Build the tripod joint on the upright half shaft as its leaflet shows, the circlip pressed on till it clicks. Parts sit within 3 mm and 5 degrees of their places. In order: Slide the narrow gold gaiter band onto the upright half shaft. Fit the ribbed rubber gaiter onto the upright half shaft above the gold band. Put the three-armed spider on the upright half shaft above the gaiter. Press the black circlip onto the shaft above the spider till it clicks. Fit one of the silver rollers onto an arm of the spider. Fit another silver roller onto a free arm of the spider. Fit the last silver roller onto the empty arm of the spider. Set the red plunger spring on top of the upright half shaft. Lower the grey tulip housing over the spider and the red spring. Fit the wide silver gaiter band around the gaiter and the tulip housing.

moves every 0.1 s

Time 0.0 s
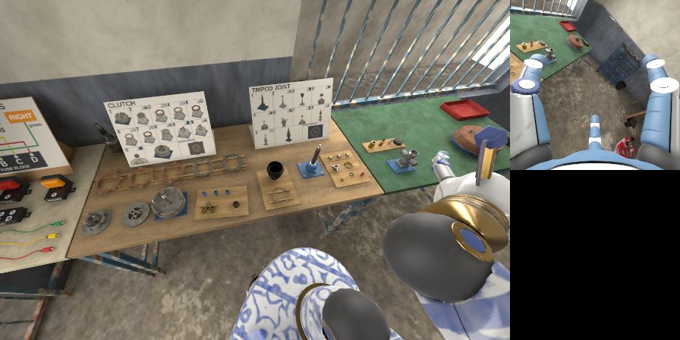C554 R596564287586525545549486414142t500418647i571541647m429541647e569559183

hold
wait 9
R500498500t500506500i495497500m505497500
R500497500t500512500i490494500m510494500
Rt500511500i490494500m510494500
Rt500509499i491495499m509495499
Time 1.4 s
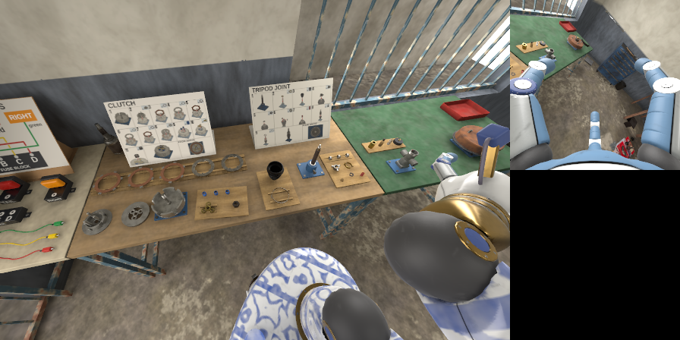C554 R596563287586525545549486414123t500430647i560535647m440535647e569559183

Rt500506500i491495500m509495500
Rt500505500i490495500m510495500
Rt500506500i490494500m510494500
R500498500t500507500i490494500m510494500
R500492500t500508500i490494500m510494500e500492500
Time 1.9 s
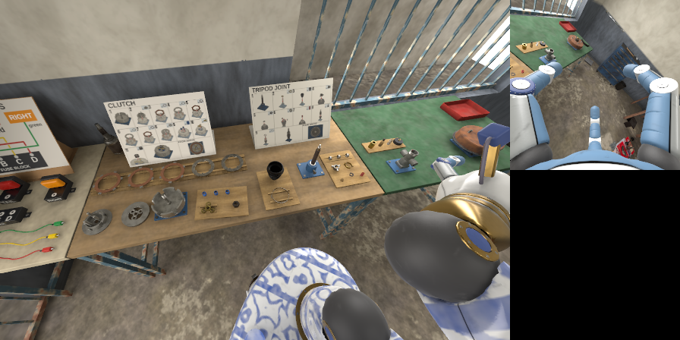C554 R596562287586525545549486414094t500440647i546526647m454526647e569559183

R500483500t500508500i490494499m510494499e500483500
R500477500t500508500i490494494m510494494e500478500
R500476500t500508500i490494490m510494490e500478500
R500478500t500508500i490494488m510494488e500478500
R500483500t500511495i496498494m504498494e500480500
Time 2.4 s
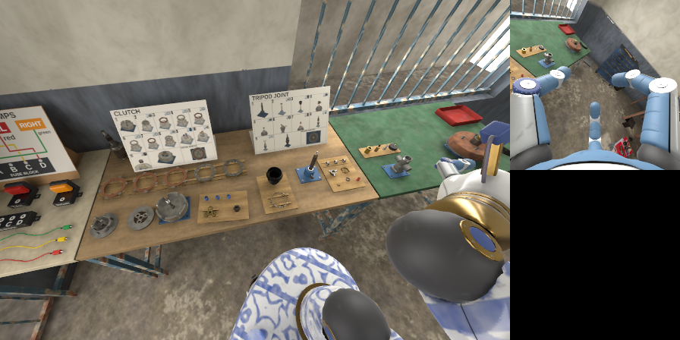C554 R595562287586525545549486414060t500453647i529517636m471517636e569560183

R500491500t500512491i497498495m503498495e500488500
Rt500512489
Rt500509494i497498498m503498498
Rt500510498i489494494m511494494
Rt500498501i500501500m500501500
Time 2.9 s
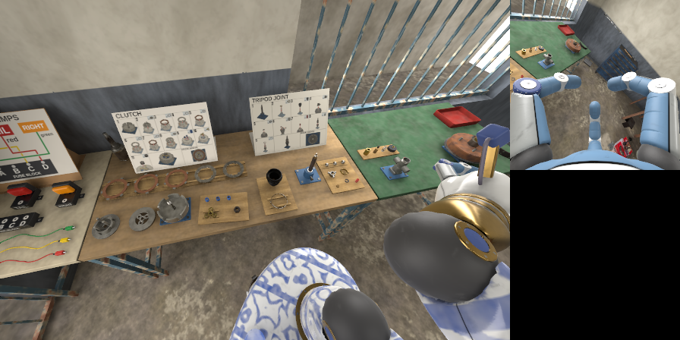C554 R595563287586525545549486414038t500471636i522513630m478513630e569559183

Rt500499496i503502501m497502501
Rt500497497 B502498506
Rt500500498 B505493517
Rt500500499 B510487531
B514482543
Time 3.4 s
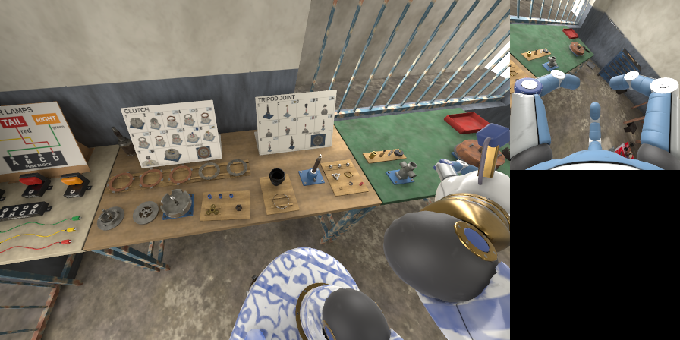C554 R595563287586525545549486414047t500468633i527516632m473516632e568559182

B518478554
R501500501 B521474563
B523472570
B524470575
B525470577
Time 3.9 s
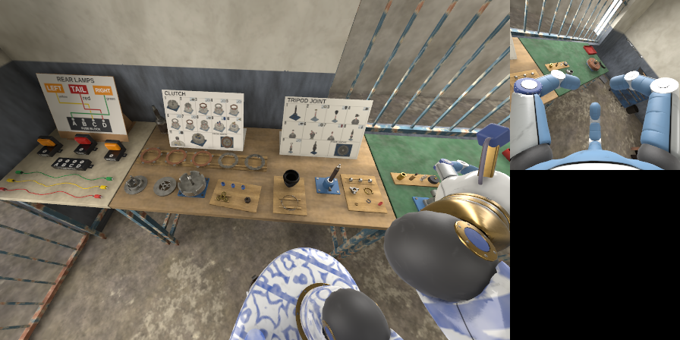C554 R596563287586525545549486414047t500468633i527516632m473516632e566559182

B525470576
B525471573
B522473567
B519476559
B516480550
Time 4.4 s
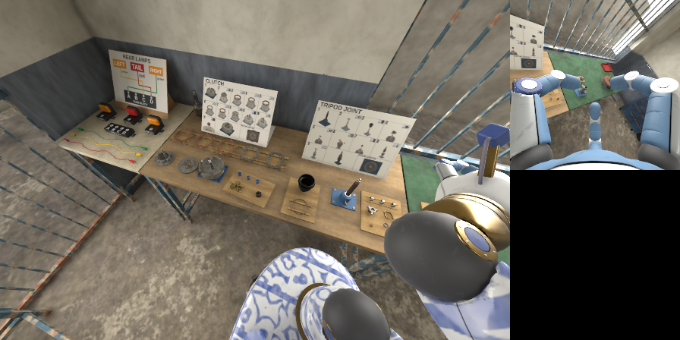C554 R596563287586525545549486414047t500468633i527516632m473516632e567559182

B512485538
B508490525
B504495511
hold
hold
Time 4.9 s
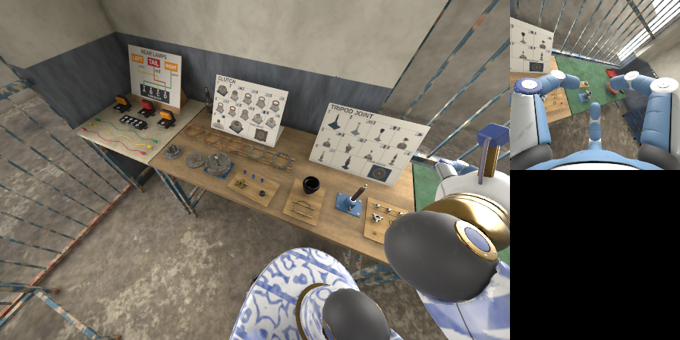C554 R596563287586525545549486414047t500468633i527516632m473516632e569559183

hold
hold
hold
R500499502
R501496506500500498500
R502492513499499494500e489490506
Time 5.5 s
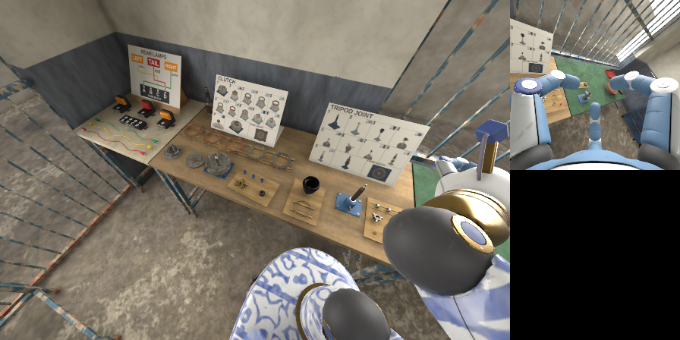C554 R596562289586523545549485414047t500468633i527516632m473516632e569558184

R502487521498498491500e481485509
R502485528497497488500e476480515
R504485537495495486500e473477521
R507487546492494484500e470474528
R510493554488492483500e469472537
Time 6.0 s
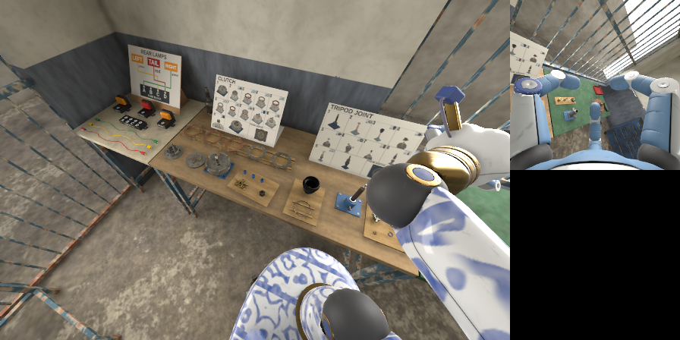C554 R598555305587509549549468419047t500468633i527516632m473516632e556546194

R514504561484490483500e472472545
R519518564479488485500e476474553
R526536564474487488500e483477559
R533556558470486491500e492481565
R540575548467485496500e502486568
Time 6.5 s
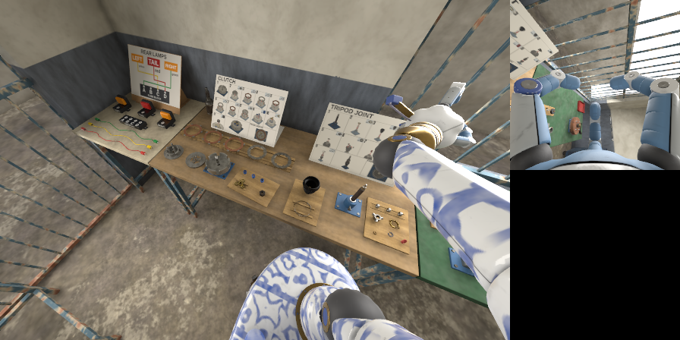C554 R612573340576515563550425457048t500468633i527516632m473516632e545533224

R544590536464484501500e513492569
R542596525462483503500
R538595517461481504500
R534590509462478504500
R531587498464477505500
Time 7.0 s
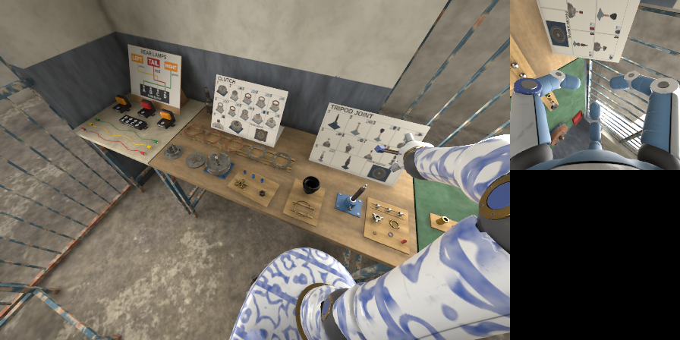C554 R631623351552561559555423531048t500468633i527516632m473516632e558533259

R529585484465479506500
R527580473467481507500
R523573465471483508500
R520563460474486509500
R516553459478488509500e535524512
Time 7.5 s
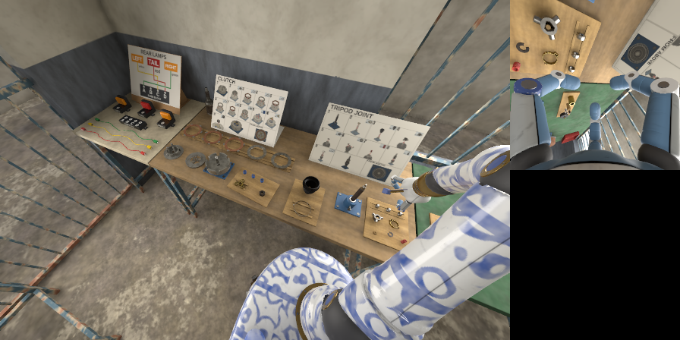C554 R642661335529590532546457578048t500468633i527516632m473516632e582546276

R512542463482491508500e530521507
R509531469486493506500e523517504
R506521477490495504500e515512503
R502512487494498502500e508507502
R501504496e502502502
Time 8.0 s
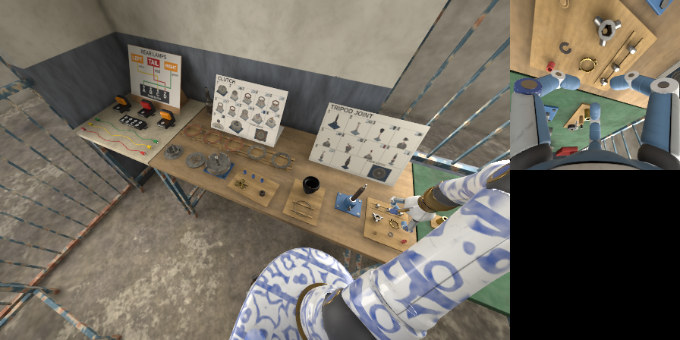C554 R646676320516598513539482590048t500468633i527516632m473516632e594554278

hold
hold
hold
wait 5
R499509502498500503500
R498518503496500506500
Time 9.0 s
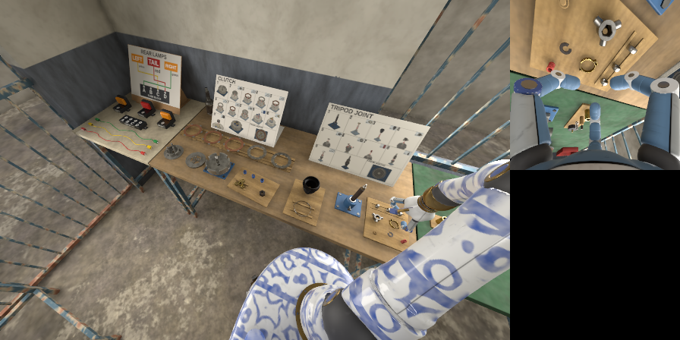C554 R646678320515598512539483590048t500468633i527516632m473516632e595555279

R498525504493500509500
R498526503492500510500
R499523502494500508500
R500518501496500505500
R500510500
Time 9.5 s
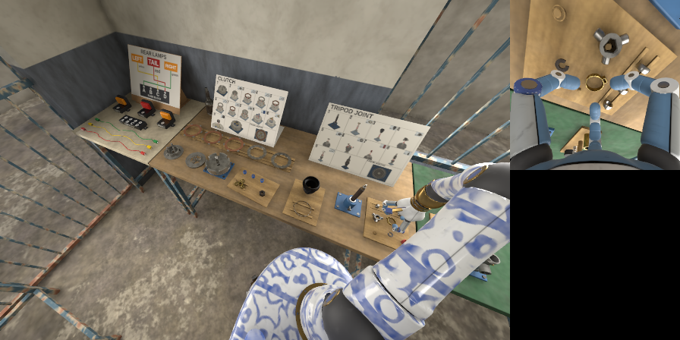C554 R645690321500600500541499591048t500468633i527516632m473516632e602567286

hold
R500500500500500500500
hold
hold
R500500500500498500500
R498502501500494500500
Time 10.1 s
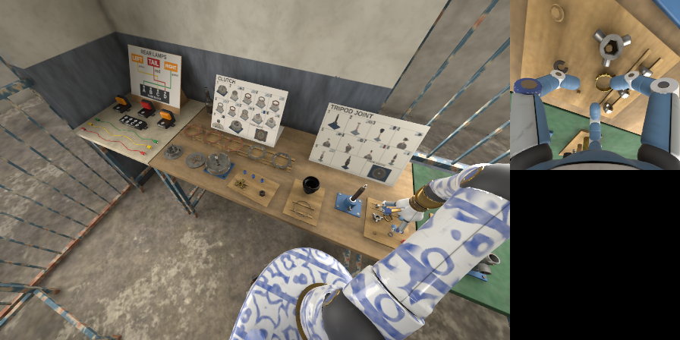C554 R645691321500600500540500592048t500468633i527516632m473516632e602568286

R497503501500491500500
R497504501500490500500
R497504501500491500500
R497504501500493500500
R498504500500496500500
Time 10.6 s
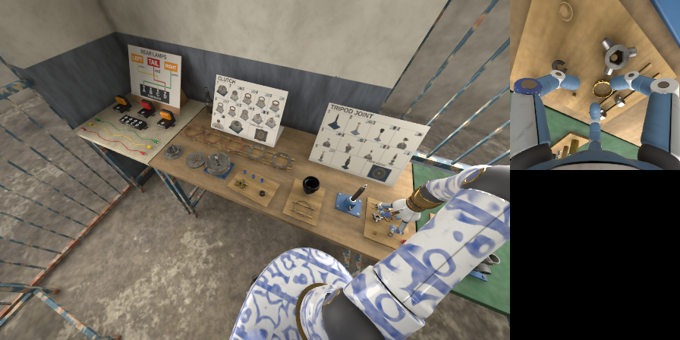C554 R644693322500600500526500597048t500468633i527516632m473516632e603569286

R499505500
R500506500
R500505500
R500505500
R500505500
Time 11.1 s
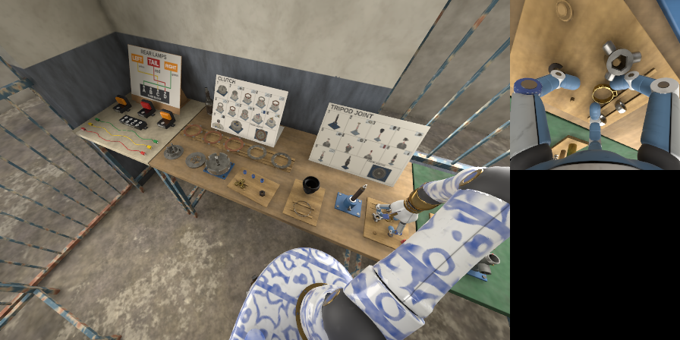C554 R643696322500600500524500597047t500468633i527516632m473516632e604571287

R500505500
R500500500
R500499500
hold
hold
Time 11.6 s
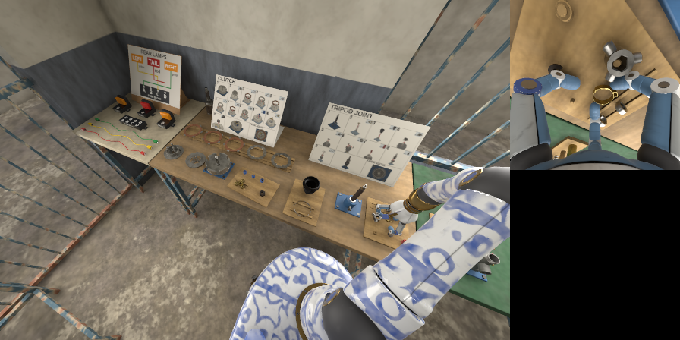C554 R643696322500600500524500597048t500468632i528516632m473516632e604571286

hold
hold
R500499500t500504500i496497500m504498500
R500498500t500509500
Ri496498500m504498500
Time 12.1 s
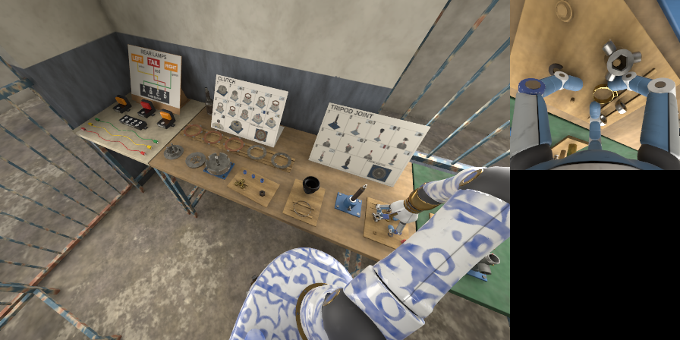C554 R643695322500600500524500597039t500474632i524514632m476514632e604571286

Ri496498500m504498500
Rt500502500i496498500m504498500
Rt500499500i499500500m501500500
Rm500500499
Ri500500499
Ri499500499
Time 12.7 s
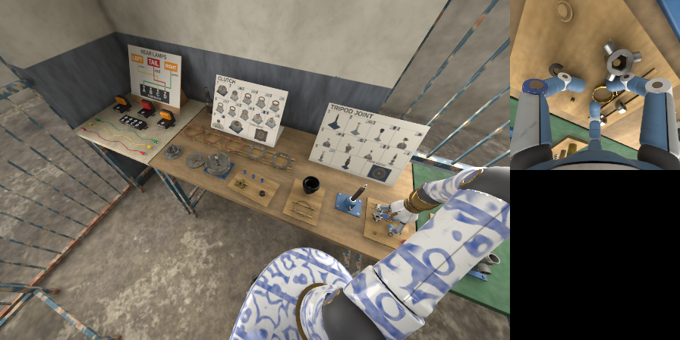C554 R643695322500600500524500597035t500476632i523513632m477513632e604571286

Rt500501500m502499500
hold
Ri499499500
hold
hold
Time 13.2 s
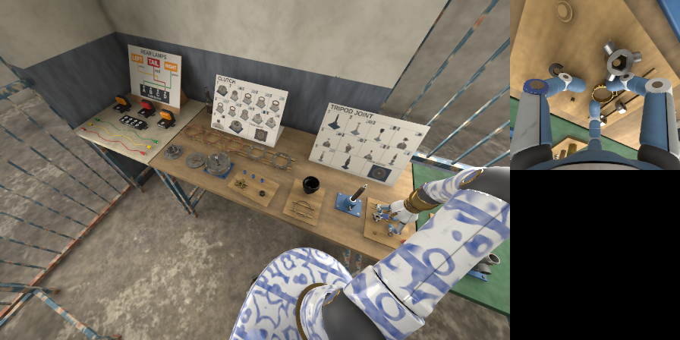C554 R643695322500600500524500597034t500477632i523512632m478512632e604571286

hold
hold
hold
R500494500
R500488500500499500500
R499483500501498500500
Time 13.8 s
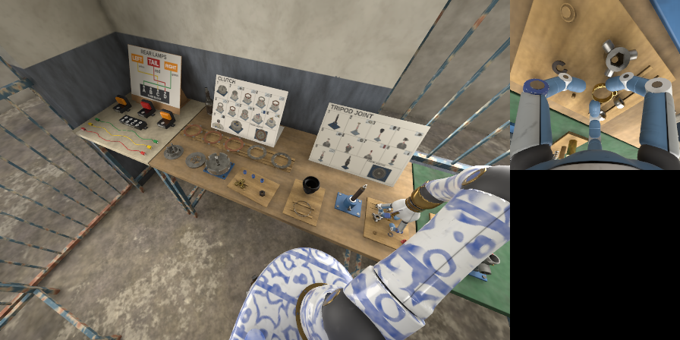C554 R643692322500600500522500597034t500477632i523512632m478512632e603569286

R499478501502496501500
R496468502503492503500
R492459503506487504500
R485455506509481504500
R479455509511477505500
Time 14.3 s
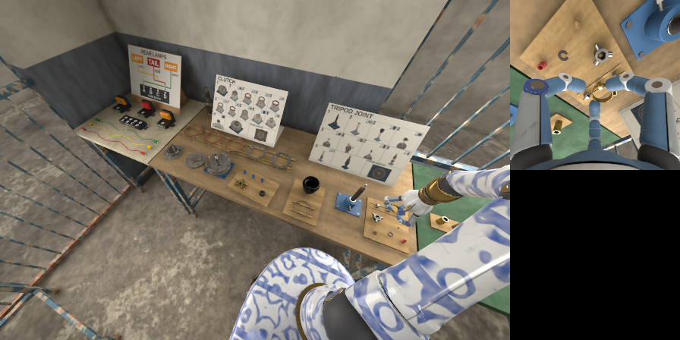C554 R638673325493599511499489599034t500477632i523512632m478512632e600558275

R474458513513474505500
R470461515514473504500
R466465517515474503500
R463470518515475503500
R463476519513479502500
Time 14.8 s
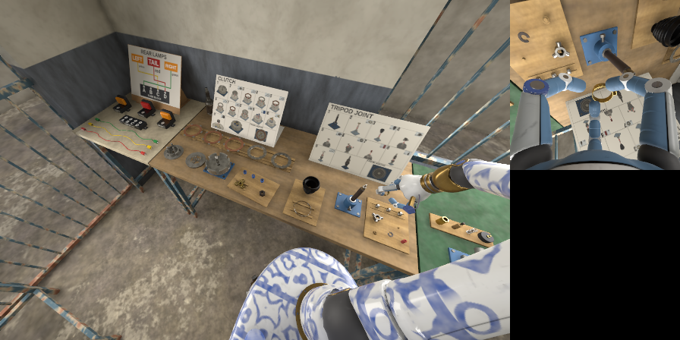C554 R620654334479593529457464583034t500477632i523512632m478512632e596549261

R464483518511484501500
R471493515508490501500
R481501509505495501500
R491503505
hold
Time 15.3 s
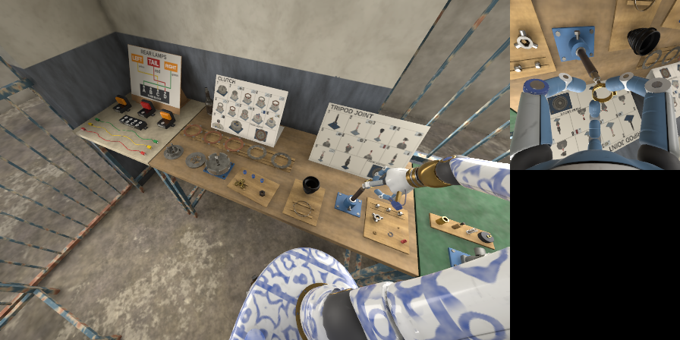C554 R609651339474590535447456573034t500477632i523512632m478512632e595547258

R500500500500500500500
hold
R500500500
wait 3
R498507502
R497516504
R498524503
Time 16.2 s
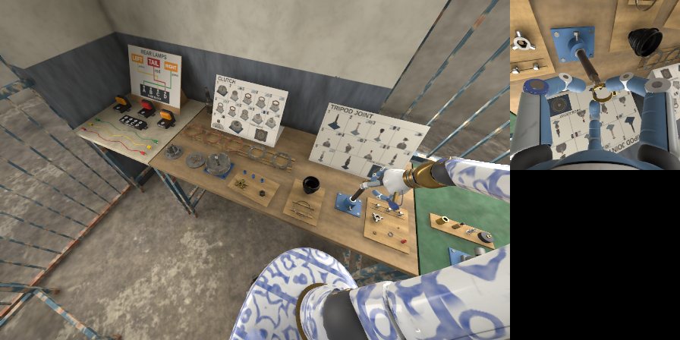C554 R608655340474590535447456573034t500477632i523512632m478512632e596548260

R499529501
R499534500
R500536499
R500536499
R500534499
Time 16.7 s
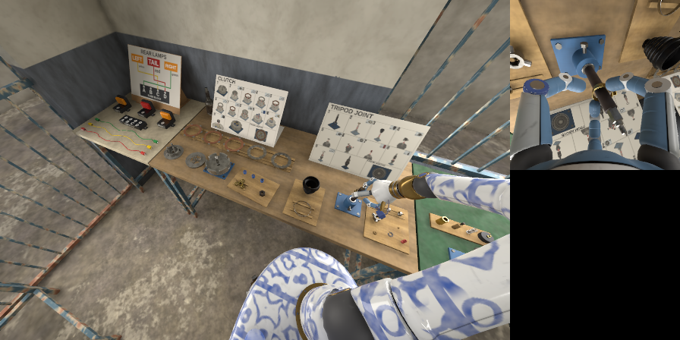C554 R608673340474590535447456573034t500477632i523512632m478512632e605558265

R500529500
R500521500
R500511500
hold
hold
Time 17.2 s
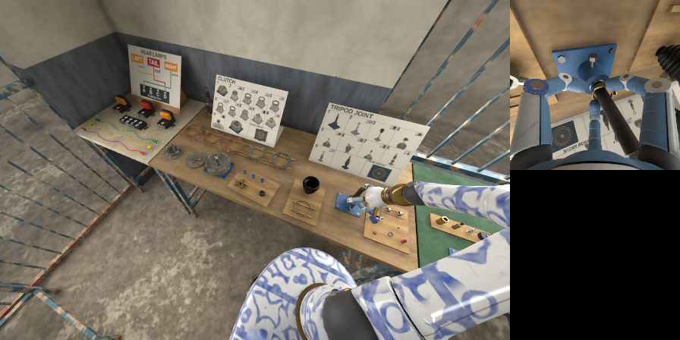C554 R608682340474590535447456573034t500477632i523512632m478512632e610564267

hold
hold
R501502499
R502504499
R502505499
R501505500
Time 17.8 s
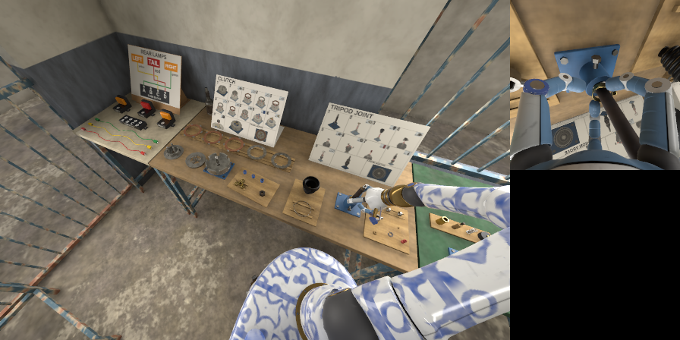C554 R609684340474590535447456573034t500477632i523512632m478512632e610565267

R500504501
R499503501
R498503501
R498502501
R499501501i498500499
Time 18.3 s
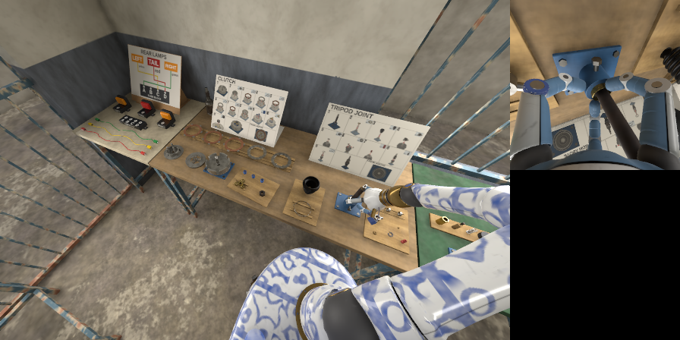C554 R608686340474590535447456573033t500477632i523512632m478512632e611566268

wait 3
Ri499500500
Rt500497500i501501500m499501500
Rt500493500i504503500m496503500
Rt500492500i505504500m495503500
hold
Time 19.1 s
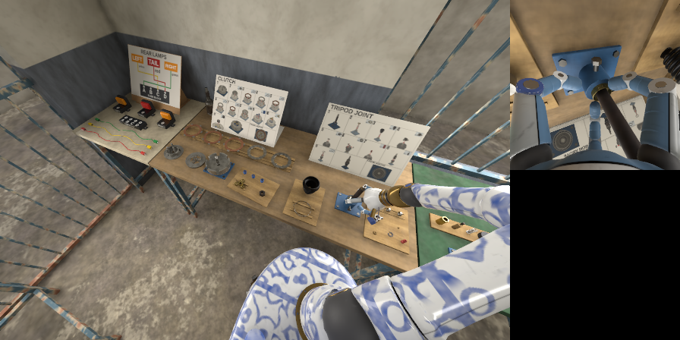C554 R608686341474590535447456573044t500470633i526515632m474515632e611566269

hold
hold
hold
R503492495
R507484490t500498502i503501503m497502503
R513478482t500495507i507504510m492505510
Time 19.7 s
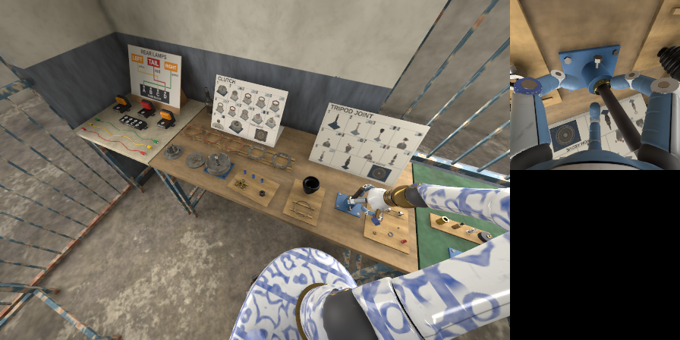C554 R610681338474590535447456573051t500467634i529517634m471517634e610564266

R517474477500500499500t500488513i509505512m491505512
R513467481498501496500t500484511i513508510m486508510
R504461490496503491500
R494458500494506487500
R486458506494509486500
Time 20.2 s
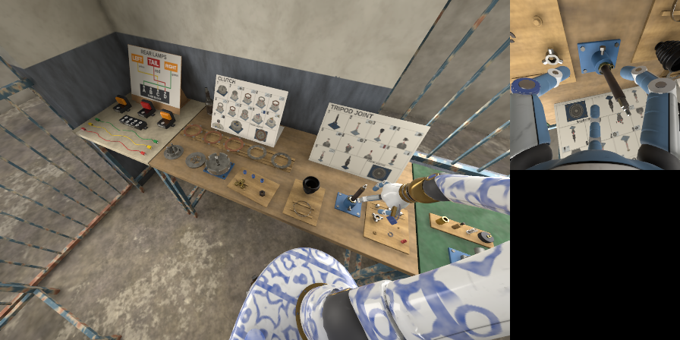C554 R613662332490595531446469578084t500450647i543525646m456525647e595548260

R474461513496511486500t500498500
R464466519498513488500t500499500
R456477523500514493500
R452489525501514498500
R450501525500513503500
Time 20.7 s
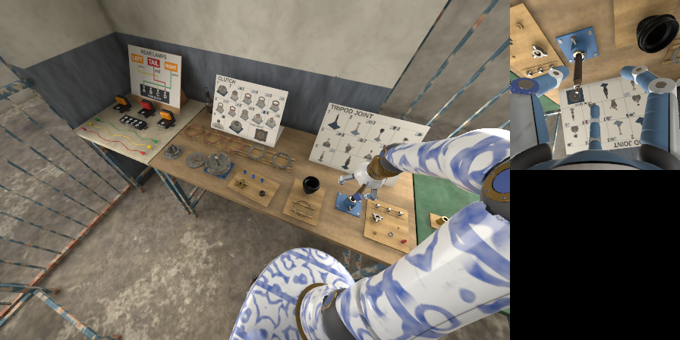C554 R593650342511595528463478590086t500449647i544525646m456525647e566536266

R450510526498512507500
R452517526494512509500
R455521525490511509500
R459525523487509508500
R465527519486508506500
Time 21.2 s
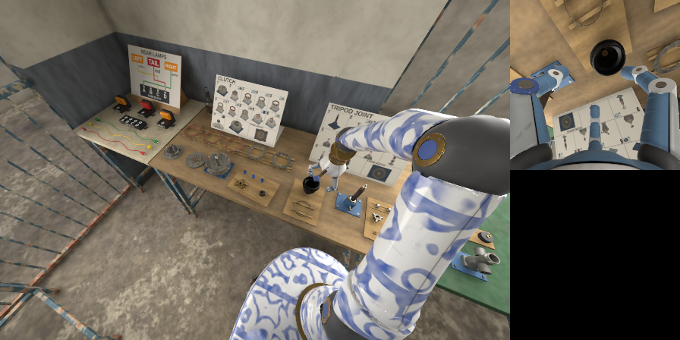C554 R569661354502599510485491598086t500449647i544525646m456525647e563543284

R476525513489505504500
R487520508493502502500
R495511503496501501500
hold
hold
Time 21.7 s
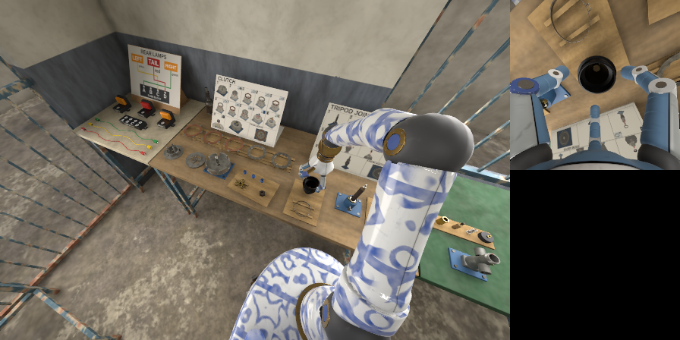C554 R563667357500600499489501599086t500449647i544525646m456525647e562551295

hold
R500500500
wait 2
R499508501
R497517502
R498520502
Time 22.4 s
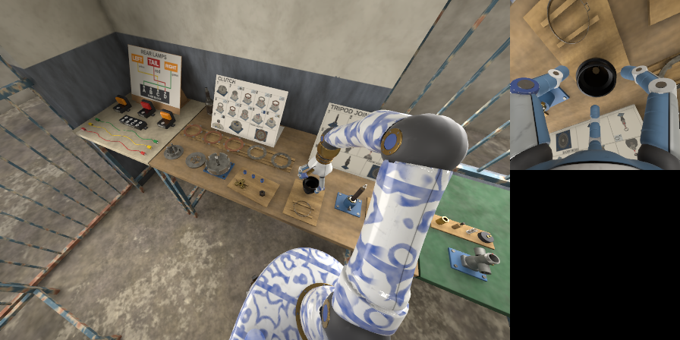C554 R563671357500600500489500599086t500449647i544525646m456525647e562553297

R499517501
R500510500
hold
hold
Rt500503500i498498500m502499500
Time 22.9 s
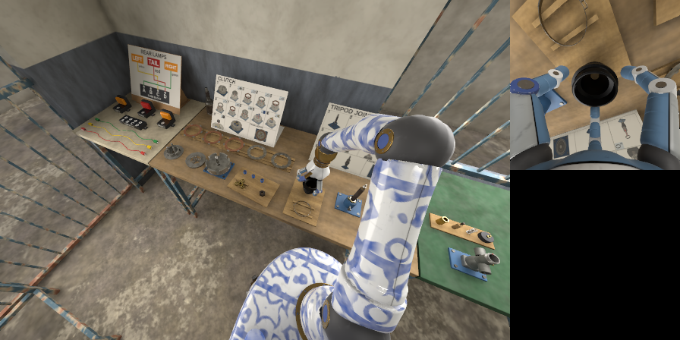C554 R563676357500600500489500599086t500449647i544525646m456525647e563555300

Rt500508498i493496498m507496498
Rt500512493i490494493m510494494
Rt500512491i490494491m510494491
Rt500512489i489494489m511494488
Rt500511495i497498501m503498501
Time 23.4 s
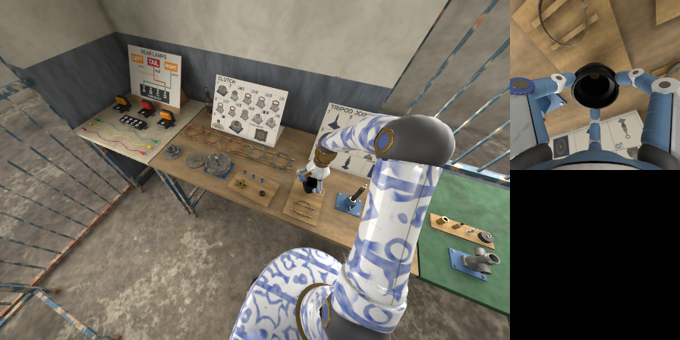C554 R563676357500600500489500599063t500462637i534520638m465521638e563555300

Rt500508501i492495502m509495502
Rt500508502i486491499m515491500
Rt500508500i483489495m517488495
Rt500510498m516490495
Rt500512497i484492495
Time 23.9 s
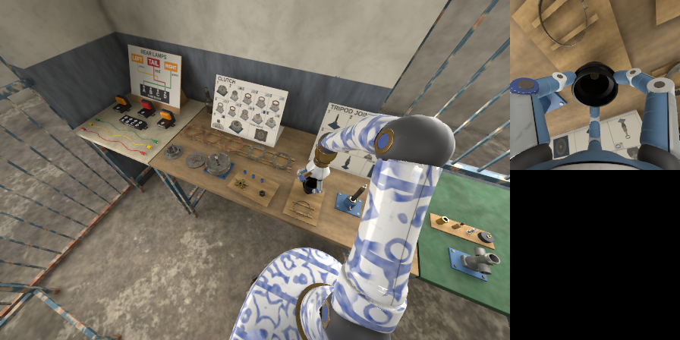C554 R563676357500600500489500599062t500461641i534519641m465519642e563555300

Rt500512496
hold
R500498500
R500488500
R500477500501500500500
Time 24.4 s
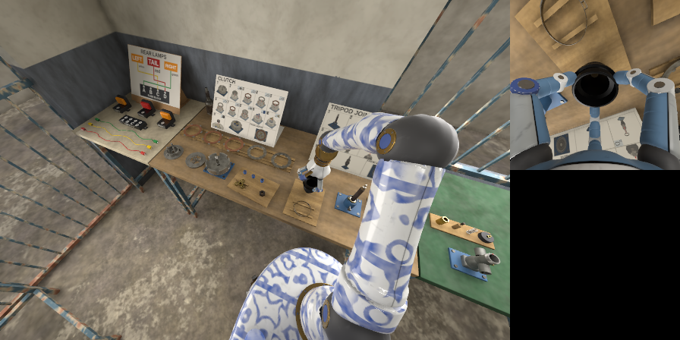C554 R563673357500600500489500599062t500462641i533519641m465520642e562554298

R501467499502501500500
R503461498504502499500
R508456496508506498500
R515454493511509497500
R524455489512512498500
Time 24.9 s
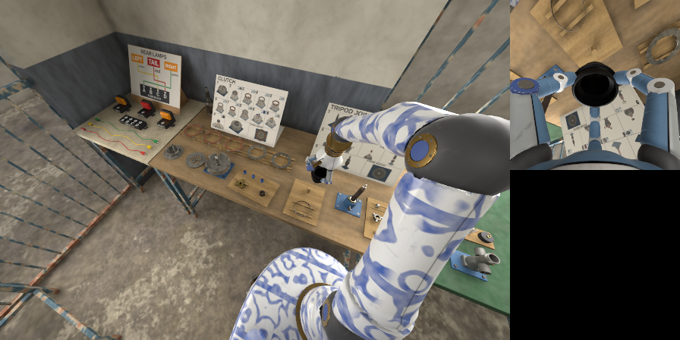C554 R568651356504599514499486599062t500462641i533519641m465520642e560543283

R531458487510514499500
R537464486506515501500
R541469486502516502500
R545474485497515504500i484493495m517492495
R546478484492514505500
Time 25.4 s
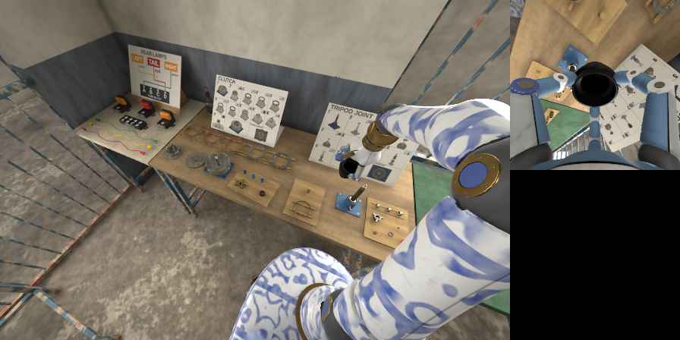C554 R589633348505598517527482595062t500462641i533519641m465520642e560536268

R547485485489512505500
R543491487489510504500
R532500490491507503500
R521506493494504501500
R510506497
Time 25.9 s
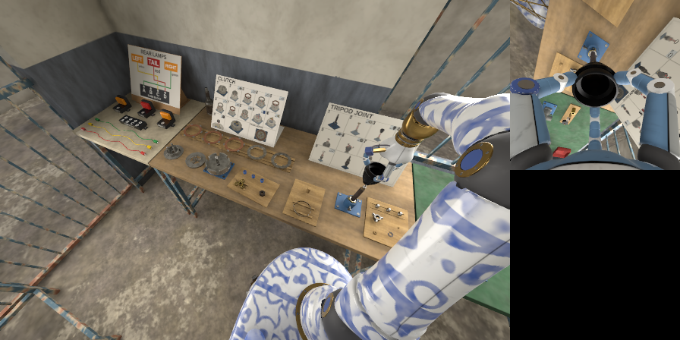C554 R606632342500600501540499592062t500462641i533520641m465520642e568540274

R503502499499500500500
hold
R499500500
hold
hold
Rm518493495
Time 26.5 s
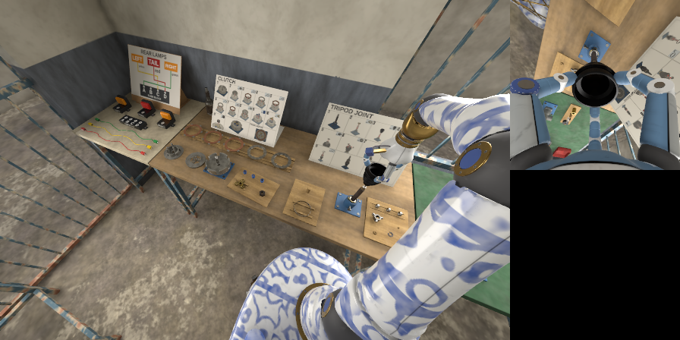C554 R606632342500600501540499592062t500462641i533520641m465520642e569540275

hold
hold
R500502500
R500504500
R500505500
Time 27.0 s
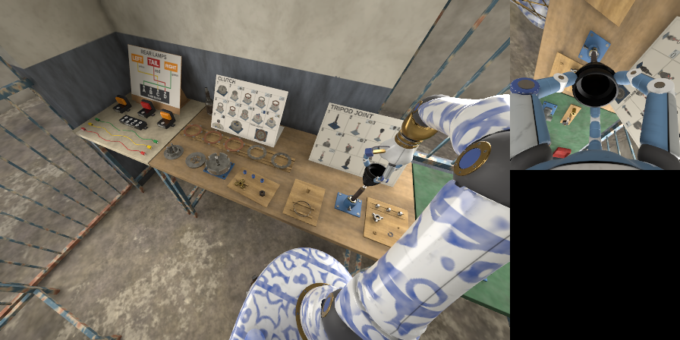C554 R606633342500600501540499592062t500463641i533520641m465520642e569541275

R500505500
R500505500
R500505500
R500506500
R500506500
